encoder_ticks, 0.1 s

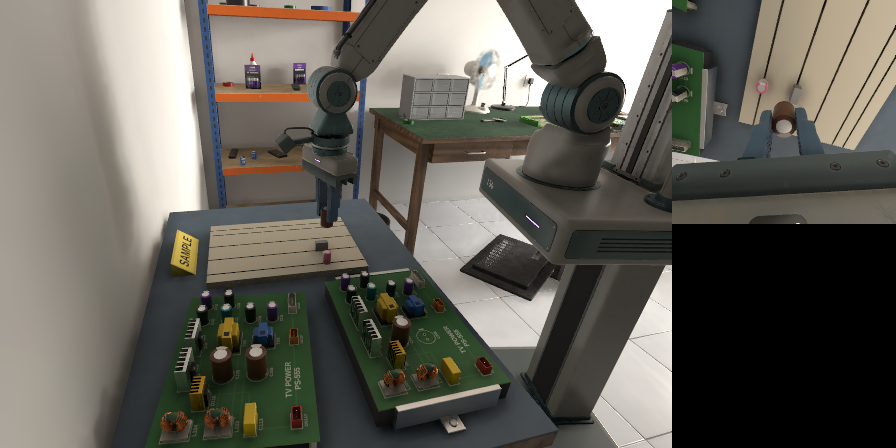R joints -7 39 6 103 -6 37 -17, 563 102 107, 0 0 -100, 54 -84 0, 23. Torso joints 563. Camera 592 774 423, -6 -89 -45, -100 5 4
1964,2494,2111,3224,1980,2475,1860,23,563

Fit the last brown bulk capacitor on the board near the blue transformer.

1924,2477,2147,3256,1944,2463,1812,0,563
